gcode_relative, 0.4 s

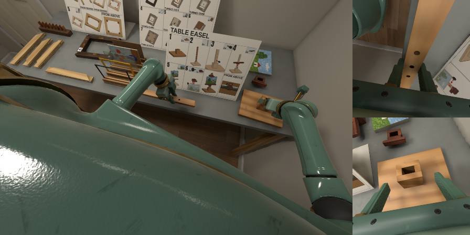R 587 -204 904, 63 10 -77, 16 -99 0, 93. L 402 228 868, 12 -35 -93, 97 25 3, 29. Base. Head 30 66. Camera 82 29 1481, 35 20 -92, 50 -87 0

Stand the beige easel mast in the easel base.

T2 G91 G1 X-35.8 Y55.8 Z-0.9 A0.0 B0.5 C-0.3 S19.3
